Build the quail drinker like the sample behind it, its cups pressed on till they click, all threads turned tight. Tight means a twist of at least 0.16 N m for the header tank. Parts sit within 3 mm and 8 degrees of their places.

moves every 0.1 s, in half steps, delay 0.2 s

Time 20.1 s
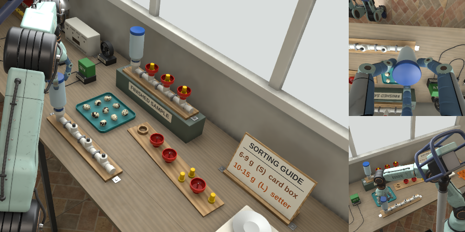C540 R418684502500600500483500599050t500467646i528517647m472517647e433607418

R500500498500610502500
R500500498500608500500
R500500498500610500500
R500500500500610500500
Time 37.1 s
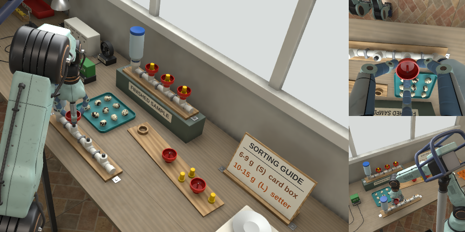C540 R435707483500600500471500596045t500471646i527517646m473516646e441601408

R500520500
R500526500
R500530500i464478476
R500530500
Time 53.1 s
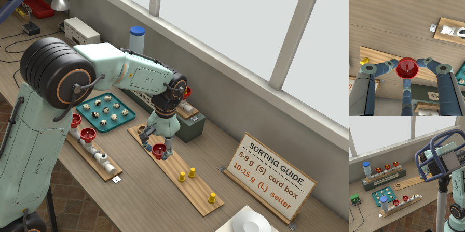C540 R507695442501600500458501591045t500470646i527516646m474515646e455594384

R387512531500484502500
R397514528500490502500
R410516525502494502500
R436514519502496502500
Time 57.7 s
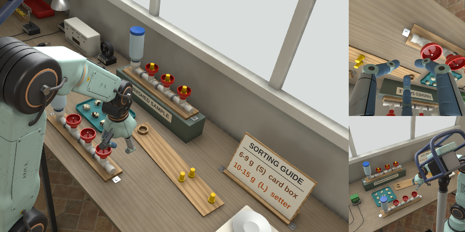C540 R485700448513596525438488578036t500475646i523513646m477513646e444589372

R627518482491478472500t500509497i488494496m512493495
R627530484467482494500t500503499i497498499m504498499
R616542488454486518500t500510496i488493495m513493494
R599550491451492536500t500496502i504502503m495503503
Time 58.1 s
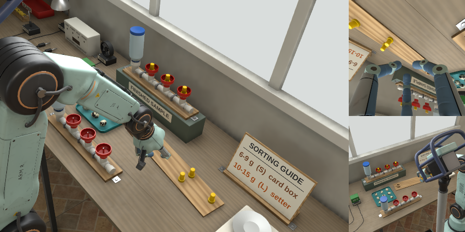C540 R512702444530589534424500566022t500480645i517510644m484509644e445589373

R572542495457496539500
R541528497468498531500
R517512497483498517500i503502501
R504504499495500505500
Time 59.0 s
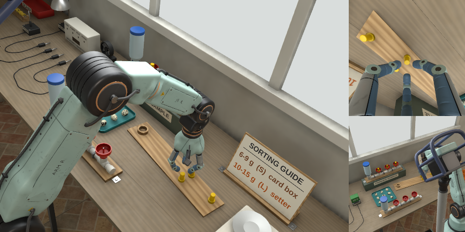C540 R531712441500600500420500560029t500477647i520511647m481511647e473605394

R499540504
R500542502t500505500i496498500m504497500
R500532502
R500518500t500505500i496498500m505497500
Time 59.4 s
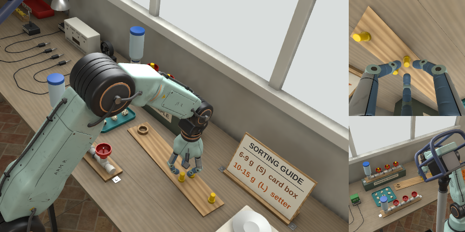C540 R531717441500600500420500560029t500477647i520511647m481511647e475607395

Rt500505500i496497500m505498500
Rt500505500i496497500m505498500
R500500500t500505500i495497500m505497500
Rt500503500i497499500m505497500
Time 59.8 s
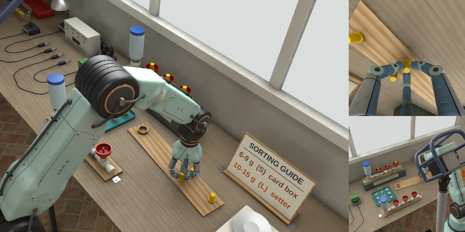C540 R531722441500600500420500560018t500483647i516509647m486508647e476609397

Rt500503498i496498497m504497497
Rt500506497i492495495m508495495
R500498500t500506496i491495495
R500480500t500506497i492496496
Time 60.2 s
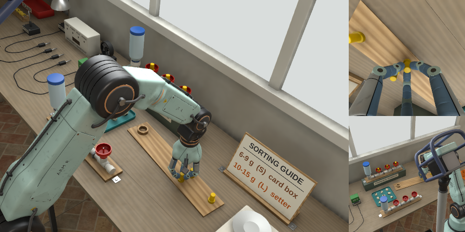C540 R531722441500600500420500560013t500486647i514508647m488507648e476609397

R496458501
R482434507
R467414516500498500500
R447408525500496500500
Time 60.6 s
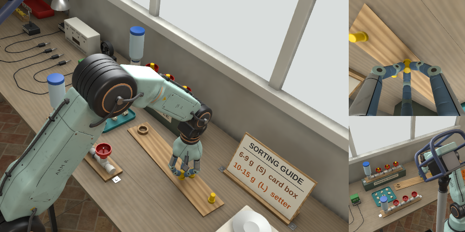C540 R531717441500600500420500560012t500486646i513507646m489507647e474607395

R432414531500494500500t500506497i491495496m508495495
R414428538500492502500t500507497i490494495m510494494
R403446544500488502500t500508496i489494494
R396472549500484502500
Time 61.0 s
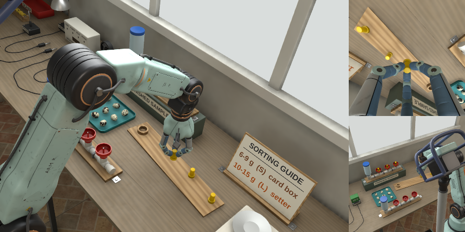C540 R520698447501600500418501558012t500486646i513507646m489507647e464599391

R392490550500480502500
R390498549500478502500
R388500549500478502500
R387502551502478502500
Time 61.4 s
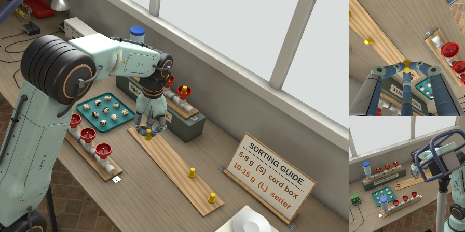C540 R498691457501600500412501548012t500487646i513507646m489507646e455595389

R390502549502478502500
R390502549500478502500
R389504551500480502500
R389510551502482502500
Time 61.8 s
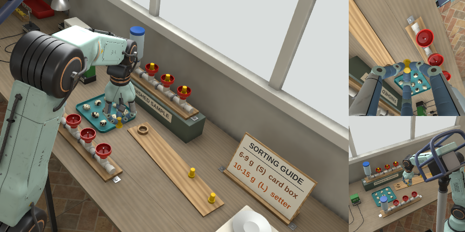C540 R473690468501600500405501532012t500487646i513507646m489507646e450595391

R390514549502484502500
R399518545500488502500
R414520540500492502500
R440516528
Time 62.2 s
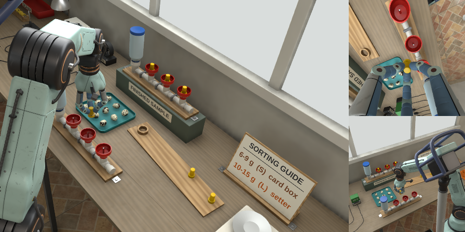C540 R449692480501600500402501519012t500487646i513507646m489507646e445597399

R464510518502498500500
R484504507i490493494
hold
R500500500
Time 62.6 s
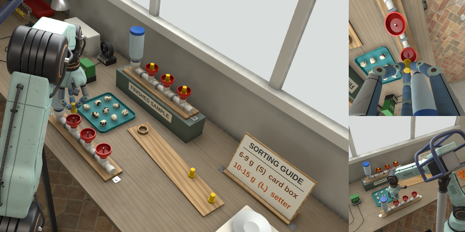C540 R435695486501600500401501515012t500487646i513507646m489507646e441600406

hold
hold
R503512492
R505522485
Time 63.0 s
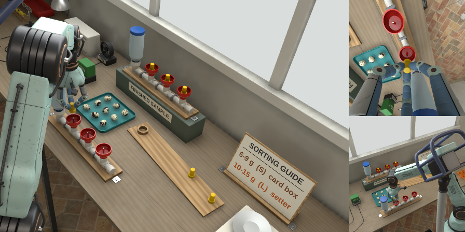C540 R434696487500600500401500515012t500486646i513507646m489507646e441600406

R504524487
R503524492
R500528498
R500528500
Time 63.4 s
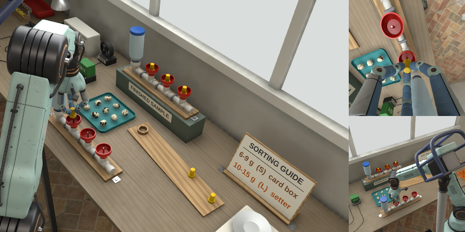C540 R435700484500600500401500515012t500486646i513507646m489507646e441600406

R500526500
R500522498
R500512498
hold
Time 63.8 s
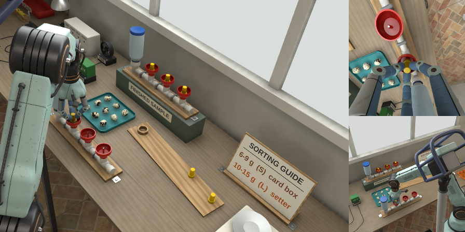C540 R435706484500600500401500515012t500486646i513507646m489507646e441601408

R500500500
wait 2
Rt500504498i495497497m505497497
R500498500t500501500i499500500m501500500
Rt500498500i502501500m498501500
R500496500t500496500i503502500m496502500
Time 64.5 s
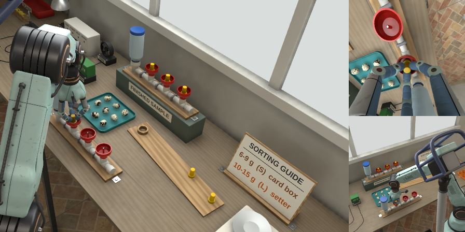C540 R435707484500600500401500515012t500486646i514507646m489507646e441601408

R502482500t500494500i505503500m494503500
R509466497502502500500t500498500i501501500m497501500
R535458488512504502500t500495500i503502500m495503500
R565458475524508502500i502502500
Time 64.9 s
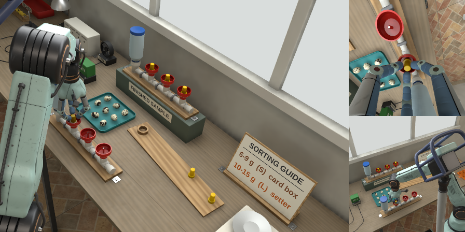C540 R435704484500600500401500515022t500481646i517509646m484509646e441601408

R592466462540518501500
R607476456555528500500
R612488455562540497500
R612496455560550496500
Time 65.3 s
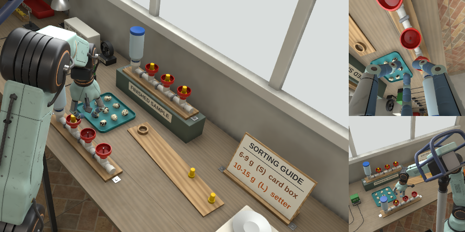C540 R451696478500597524403495524029t500477646i519511647m481511646e445594391

R611500457541552499500
R613502459520550503500
R616502462509550508500
R616500462505550509500
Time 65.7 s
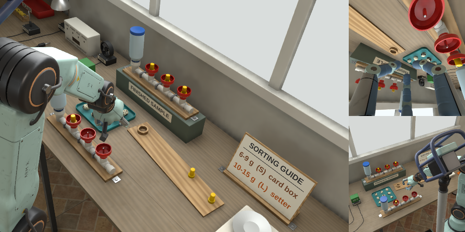C540 R476695469516583554417482553030t500477646i520511647m480512646e444589372

R617502460505548509500
R617506460505548507500
R616514462501546508500
R616522464496542511500
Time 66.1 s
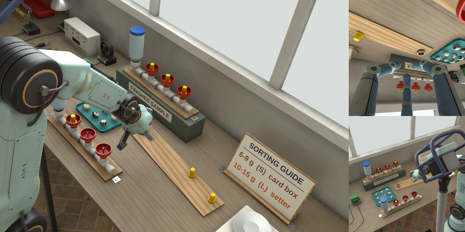C540 R501695460530581550443474578030t500477646i520511647m480512646e444589372

R616536466480536523500
R609546469461530536500
R598554475453524545500
R580554482455516545500
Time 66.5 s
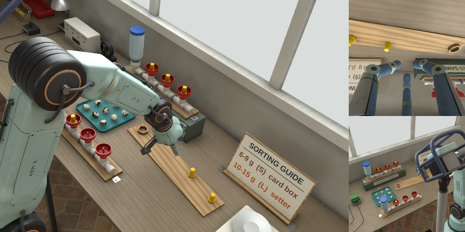C540 R525701452530590532471476593030t500477646i520511647m480512646e453592380

R553542487467510535500
R530526491478506522500
R511512496490502512500
hold
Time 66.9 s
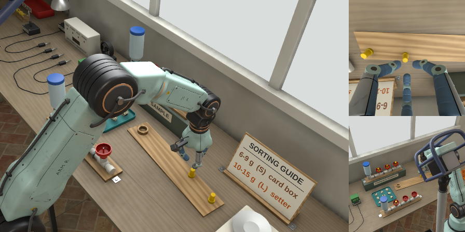C540 R539711447503600503486497599030t500477646i520511647m480512646e475607396

hold
hold
hold
R500516500
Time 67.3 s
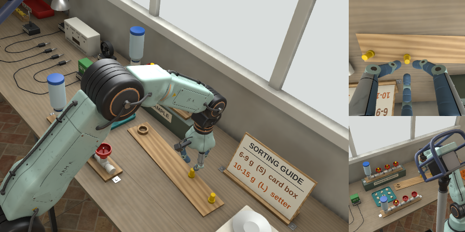C540 R540712446499600500486499599030t500477646i520511647m480512646e479611398

R500532500
R500540502
R500542500t500505500i496498500m504498500
R500530500
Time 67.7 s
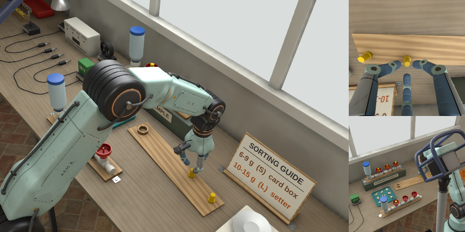C540 R540716446500600500486499599030t500477646i520511647m480512646e480612398

R500516500t500505500i496497500m504498500
R500506500t500505500i496497500m504497500
R500502500t500505500i496497500m504497500
Rt500505500i495498500m504497500
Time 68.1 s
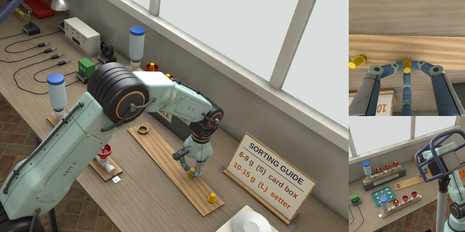C540 R540722446500600500486499599020t500482646i516509647m484510646e482614400

R500500500498500500500t500505500i495498500m504497500
Rt500502499i497498498m503498498
Rt500505497i493495495m507496495
R500498500t500508495i489493493m511494493
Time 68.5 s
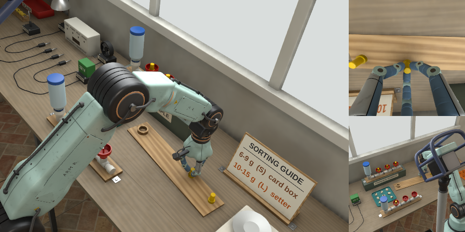C540 R540722446500600500486500599013t500487647i513508648m487508648e482614400

R500482500
R498460502m510495495
R483434505
R466416508500498500500
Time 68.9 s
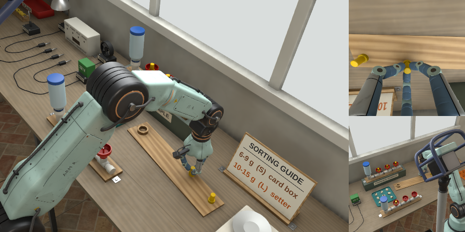C540 R540719447500600500486500599012t500487646i513507646m488507646e481614400

R443410514500494500500
R425414519500492500500
R411428523500486500500
R398448527500478502500
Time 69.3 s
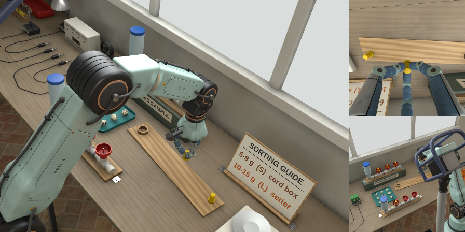C540 R531701449500600500483500599012t500487646i513507646m488507646e473606396

R391472529500470502500
R387490529500466502500
R385498530500464502500
R383500530500462502500
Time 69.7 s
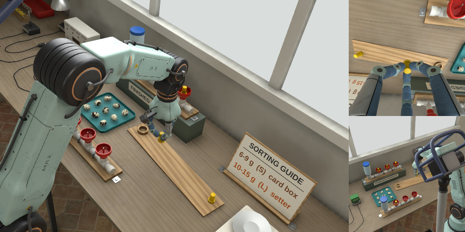C540 R508691455501600500466500594012t500487646i513507646m488507646e460598391

R383502530500462502500
R383504530500464502500
R383506530500468502500
R387512529502474502500
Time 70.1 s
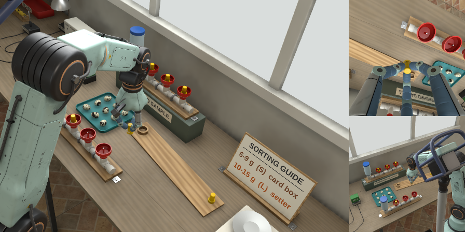C540 R482692462501600500441501580012t500487646i513507646m488507646e452594389

R393516528502480502500
R410518525500486502500
R436514517500492502500
R462510509
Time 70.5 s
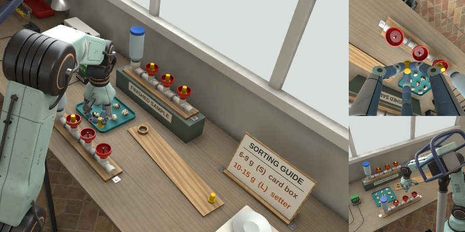C540 R459694468501600500427501568012t500487646i513507646m488507646e447594390

R483506503
Ri489493494m509496496
hold
hold
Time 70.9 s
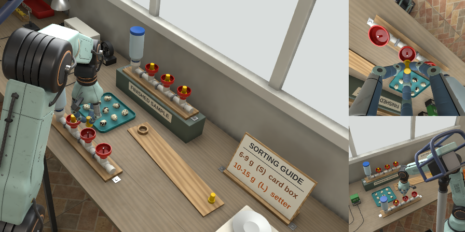C540 R451696470500600500425500567012t500487646i513507646m488507646e446594393

hold
R498510489
R495518481
R497522483
